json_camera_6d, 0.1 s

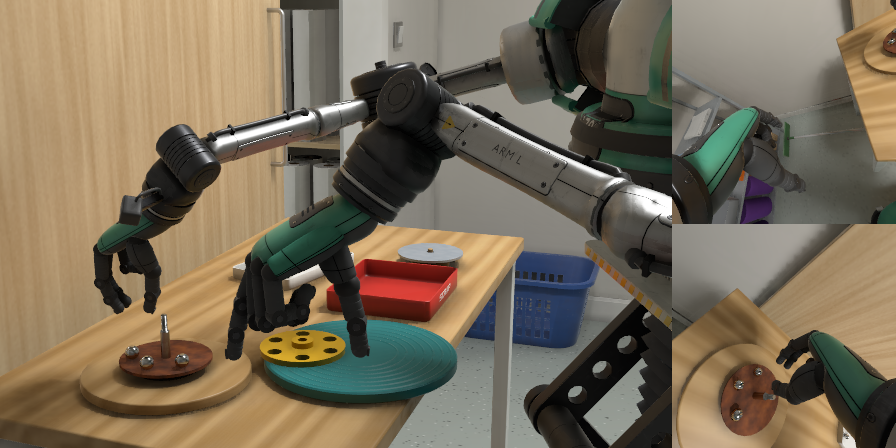R -258 99 1180, 9 91 39, -92 -7 38, 26, tips 15 26 124, 24 67 126, 6 67 126, -10 40 66, -22 39 60. L -33 102 781, 1 97 25, 100 -2 5, 64, tips 15 7 124, 15 -100 125, 6 -44 74, -10 -40 66, -21 -39 60. Base. Camera 1292, -1 -97 -25
{"right": {"position": [-0.258, 0.099, 1.180], "rotation": [-0.372, 0.397, -0.839, -0.924, -0.074, 0.375], "gripper": 0.026, "thumb": [0.015, 0.026, 0.124], "index": [0.024, 0.067, 0.126], "middle": [0.006, 0.067, 0.126], "ring": [-0.010, 0.040, 0.066], "little": [-0.022, 0.039, 0.060]}, "left": {"position": [-0.033, 0.102, 0.781], "rotation": [-0.052, -0.248, 0.967, 0.999, -0.019, 0.049], "gripper": 0.064, "thumb": [0.015, 0.007, 0.124], "index": [0.015, -0.100, 0.125], "middle": [0.006, -0.044, 0.074], "ring": [-0.010, -0.040, 0.066], "little": [-0.021, -0.039, 0.060]}, "base": [0.000, 0.000, 0.000]}

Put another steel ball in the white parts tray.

{"right": {"position": [-0.261, 0.126, 1.176], "rotation": [-0.363, 0.402, -0.841, -0.929, -0.080, 0.363], "gripper": 0.026, "thumb": [0.015, 0.026, 0.124], "index": [0.024, 0.067, 0.126], "middle": [0.006, 0.067, 0.126], "ring": [-0.010, 0.040, 0.065], "little": [-0.021, 0.039, 0.060]}, "left": {"position": [-0.033, 0.101, 0.781], "rotation": [-0.052, -0.248, 0.967, 0.999, -0.019, 0.049], "gripper": 0.064, "thumb": [0.016, 0.007, 0.124], "index": [0.015, -0.101, 0.125], "middle": [0.006, -0.044, 0.073], "ring": [-0.010, -0.041, 0.066], "little": [-0.021, -0.039, 0.059]}, "base": [0.000, 0.000, 0.000]}
